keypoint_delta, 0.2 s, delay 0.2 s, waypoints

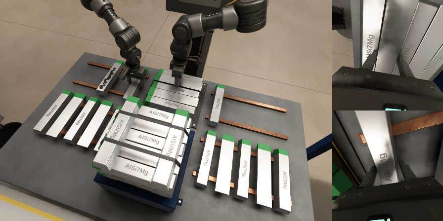R -147 765 685, 0 100 0, -95 0 30, 62. L 76 703 660, 0 100 0, -29 0 -96, 54. Base. Camera 788, 2 83 56, 100 -2 0

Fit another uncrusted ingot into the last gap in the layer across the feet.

R501503500499500501499499501 L500500501502500509497500490 B500500500
